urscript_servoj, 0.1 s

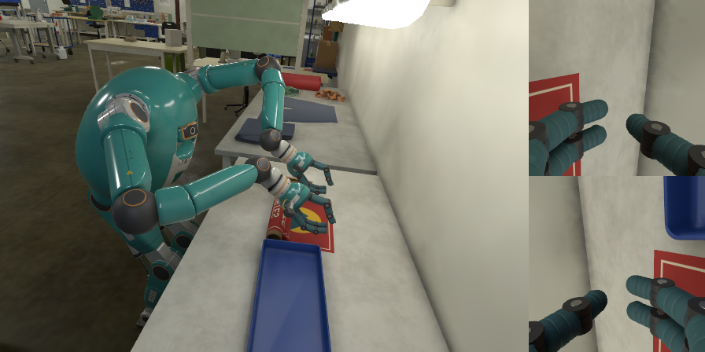R joints 64 69 -37 114 -151 63 61, 657 -267 76, 84 2 -55, -55 -2 -84, 15, tips 0 -16 145, 12 16 147, -12 15 147. L joints 136 23 -116 89 -130 64 120, 651 -59 76, 83 2 -55, 55 2 83, 15, tips 0 16 146, 12 -15 147, -12 -16 147. Torso joints 393. Base. Camera 588 -943 554, -14 87 -47, 98 20 8
servoj([1.1170, 1.2036, -0.6439, 1.9817, -2.6384, 1.1016, 1.0617]) # right
rq_move(225) # right
set_thumb([0.000, -0.016, 0.145]) # right
set_index([0.012, 0.016, 0.147]) # right
set_middle([-0.012, 0.015, 0.147]) # right
servoj([2.3712, 0.3969, -2.0321, 1.5601, -2.2674, 1.1193, 2.0925]) # left
rq_move(226) # left
set_thumb([0.000, 0.016, 0.146]) # left
set_index([0.012, -0.015, 0.147]) # left
set_middle([-0.012, -0.016, 0.147]) # left
set_torso([0.393])
set_base([0.000, 0.000, 0.0000])

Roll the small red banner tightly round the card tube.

servoj([1.0761, 1.2372, -0.6208, 2.0593, -2.6452, 1.1287, 1.0964]) # right
set_thumb([0.000, -0.017, 0.146]) # right
set_index([0.012, 0.015, 0.147]) # right
set_middle([-0.012, 0.016, 0.147]) # right
servoj([2.3844, 0.4035, -2.0199, 1.6333, -2.2746, 1.1693, 2.1352]) # left
set_index([0.012, -0.016, 0.147]) # left
set_middle([-0.012, -0.015, 0.147]) # left
